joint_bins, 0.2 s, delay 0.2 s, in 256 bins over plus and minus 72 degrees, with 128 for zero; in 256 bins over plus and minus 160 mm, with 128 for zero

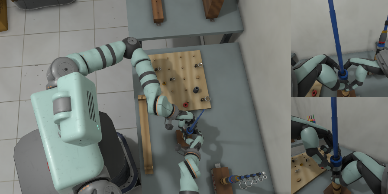R joints 55 70 -59 122 55 -33 96, 488 -103 151, -8 70 -71, 99 12 0, 19, tips 13 23 104, 18 55 105, 3 55 105. L joints 78 31 -66 114 56 -87 139, 486 -97 194, 3 -58 -82, -100 -6 1, 20, tips 13 -17 104, 13 -62 106, 5 -37 62. Torso joints 179. Base. Camera 225 -274 1305, 12 32 -94, 93 -37 0

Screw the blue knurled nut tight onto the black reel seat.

128 128 128 128 128 128 128 14 128 128 128 128 128 128 128 128 128 124 124 131 127 128 119 132 37 128 126 128 128 128 128 128 128 128 128 128 128 128
